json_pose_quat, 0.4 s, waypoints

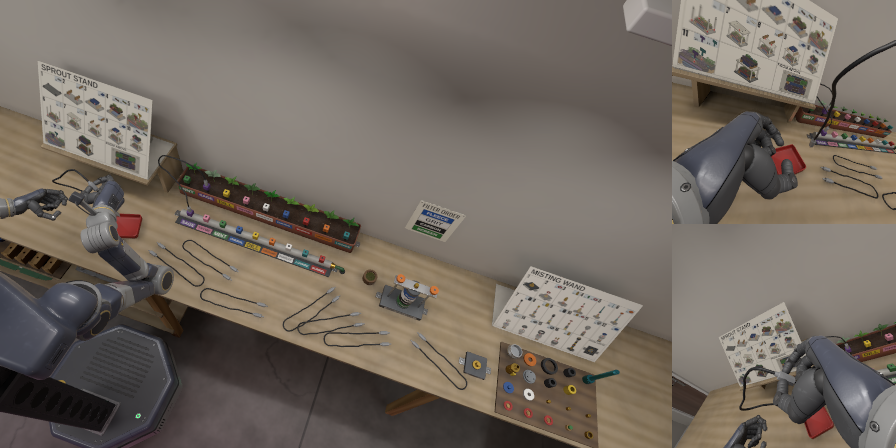R 416 -14 437, 24 89 -39, 97 -26 0, 2, tips 18 34 106, 18 57 108, 7 46 62, -10 43 55, -22 42 51. L 404 170 206, 14 -84 -53, -99 -17 0, 12, tips 18 -27 107, 17 -66 108, 7 -44 74, -10 -41 66, -22 -39 60. Base. Camera -73 -760 1471, 53 4 -85, 30 -94 15
{"right": {"position": [0.416, -0.014, 0.437], "rotation": [0.335, -0.661, -0.508, -0.438], "gripper": 0.002, "thumb": [0.018, 0.034, 0.106], "index": [0.018, 0.057, 0.108], "middle": [0.007, 0.046, 0.062], "ring": [-0.010, 0.043, 0.055], "little": [-0.022, 0.042, 0.051]}, "left": {"position": [0.404, 0.170, 0.206], "rotation": [0.313, 0.669, -0.563, 0.371], "gripper": 0.012, "thumb": [0.018, -0.027, 0.107], "index": [0.017, -0.066, 0.108], "middle": [0.007, -0.044, 0.074], "ring": [-0.010, -0.041, 0.066], "little": [-0.022, -0.039, 0.060]}, "base": [0.000, 0.000, 0.000]}

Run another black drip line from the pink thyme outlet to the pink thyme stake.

{"right": {"gripper": 0.000, "thumb": [0.019, 0.042, 0.102], "index": [0.019, 0.050, 0.104]}, "left": {"thumb": [0.018, -0.027, 0.106], "little": [-0.021, -0.039, 0.059]}}
